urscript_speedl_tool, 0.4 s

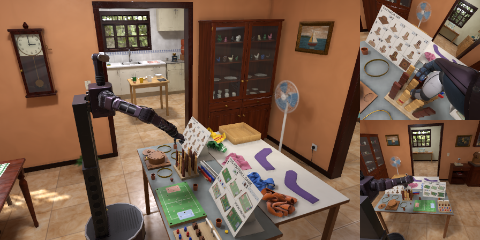R -26 865 1639, -11 97 22, 89 1 45, 32, tips 13 17 104, 20 62 105, 5 61 106, -9 34 56, -18 33 50. Base. Camera 1127, -1 38 93, 100 2 0

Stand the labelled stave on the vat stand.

speedl(in_tool([-0.034, -0.005, 0.121, 0.00, 0.03, -0.01]), a=5)
rq_move(153)
set_thumb([0.000, 0.000, 0.000])
set_index([0.000, 0.000, 0.000])
set_middle([0.000, 0.000, 0.000])
set_ring([0.000, 0.000, 0.000])
set_little([0.000, 0.000, 0.000])
set_base([0.000, 0.000, 0.000])
